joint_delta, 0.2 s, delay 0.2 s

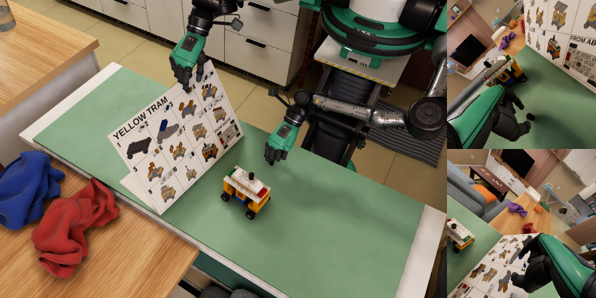R joints 41 61 -16 111 58 -88 26, 501 -338 333, 0 0 -100, 100 0 0, 23, tips 15 20 124, 15 73 126, 7 44 74, -10 40 66, -21 39 60. L joints 64 11 -98 97 22 -78 90, 403 -103 59, 0 -1 -100, -99 13 0, 15, tips 15 -26 124, 15 -67 125, 6 -44 74, -10 -41 66, -21 -39 59. Torso joints 340. Base. Camera 1111 146 1017, -53 -33 -78, -53 85 0

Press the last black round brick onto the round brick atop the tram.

R500500500500500500500501t500500500i500500500m500500500r500500500l500500499 L493495497487496505498501t500500500i500500500m500500499r500501499l501501499 B500500500
